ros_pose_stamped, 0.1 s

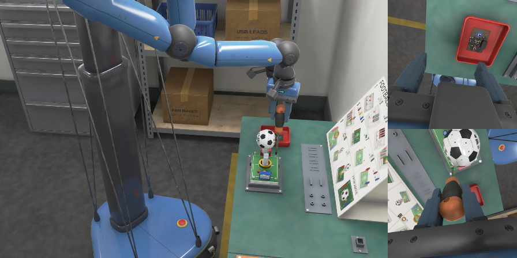R 478 249 205, 0 0 -100, -92 -39 0, 33. L 341 407 116, 0 0 -100, 59 -81 0, 84. Base. Camera 1123 -775 1045, -57 56 -60, 72 70 -3
right_pose: {position: {x: 0.4784, y: 0.2494, z: 0.2055}, orientation: {x: 0.833, y: -0.554, z: 0.001, w: 0.002}}
right_gripper: {position: 0.0332}
left_pose: {position: {x: 0.3408, y: 0.4071, z: 0.1159}, orientation: {x: -0.951, y: -0.308, z: -0.003, w: 0.000}}
left_gripper: {position: 0.0841}
base: {forward: 0.0000, left: 0.0000, turn_left: 0.000}

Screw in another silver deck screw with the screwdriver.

right_pose: {position: {x: 0.4774, y: 0.2488, z: 0.1991}, orientation: {x: 0.661, y: -0.751, z: 0.000, w: 0.002}}
right_gripper: {position: 0.0000}
left_pose: {position: {x: 0.3416, y: 0.4077, z: 0.1156}, orientation: {x: -0.951, y: -0.308, z: -0.002, w: 0.000}}
base: {forward: 0.0001, left: 0.0001, turn_left: 0.000}
